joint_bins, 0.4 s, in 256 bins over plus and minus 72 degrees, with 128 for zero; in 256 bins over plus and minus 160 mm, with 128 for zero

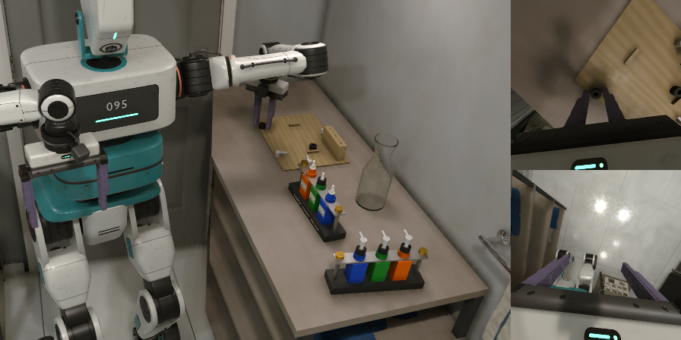R joints 121 47 -91 121 -61 97 -104, 333 -168 257, 0 0 -100, 0 -100 0, 128. L joints 115 69 88 104 86 68 -48, -142 593 22, 0 0 -100, 82 57 0, 34. Torso joints 327. Base. Camera 1310 -381 1088, -67 45 -58, 49 87 10

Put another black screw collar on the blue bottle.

128 128 128 128 128 128 128 255 128 128 128 128 128 128 128 36 128 128 128 128
